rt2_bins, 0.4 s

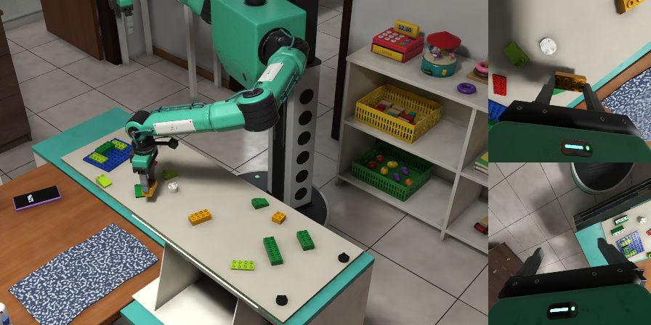R 404 -373 324, -1 0 -100, 0 100 0, 110. L 607 266 83, 0 1 -100, 64 77 1, 57. Base. Camera 1081 1678 1224, -40 -70 -59, -86 51 -1

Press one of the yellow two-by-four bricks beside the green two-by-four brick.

0 128 127 128 128 128 128 0 135 41 128 127 129 93 147 128 128 128
